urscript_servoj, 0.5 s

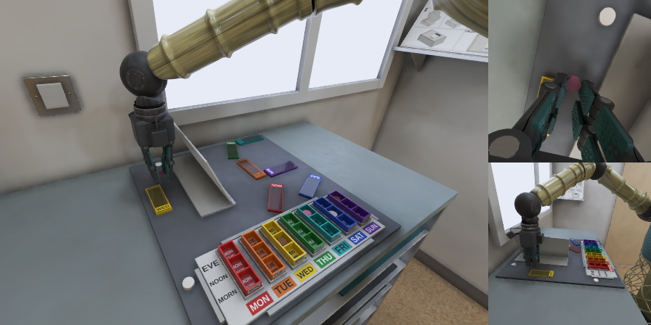R joints 118 8 39 71 -43 -62 56, 905 -20 59, 1 0 -100, -30 -95 -1, 19. Torso joints 624. Base. Camera 447 229 398, 52 -67 -53, -77 -64 4
servoj([2.0574, 0.1379, 0.6798, 1.2418, -0.7570, -1.0790, 0.9719])
rq_move(212)
set_torso([0.624])
set_base([0.000, 0.000, 0.0000])

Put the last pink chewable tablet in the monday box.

servoj([2.2135, 0.1412, 0.6792, 1.5785, -0.7668, -0.9532, 1.1725])
rq_move(220)
